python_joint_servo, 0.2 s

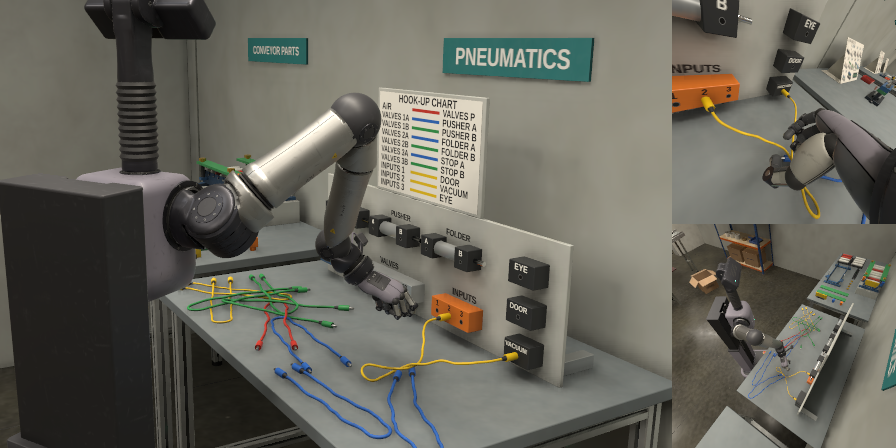R joints 141 34 2 130 57 62 12, 424 -321 953, 45 -4 -89, -7 -100 0, 16, tips 14 20 90, 14 59 92, 6 36 63, -8 34 55. Torso joints 825. Base. Camera -932 -947 1488, 85 48 -23, 50 -87 1
arm.servo_j([2.468, 0.598, 0.027, 2.275, 1.000, 1.080, 0.208])
arm.gripper.move(0.016)
arm.move_thumb(0.014, 0.020, 0.090)
arm.move_index(0.014, 0.059, 0.092)
arm.move_middle(0.006, 0.036, 0.063)
arm.move_ring(-0.008, 0.034, 0.055)
torso.move(0.825)
base.move(0.000, 0.000, 0.000)

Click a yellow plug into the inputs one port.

arm.servo_j([2.391, 0.497, 0.190, 2.310, 0.983, 1.106, 0.235])
arm.move_index(0.014, 0.060, 0.092)
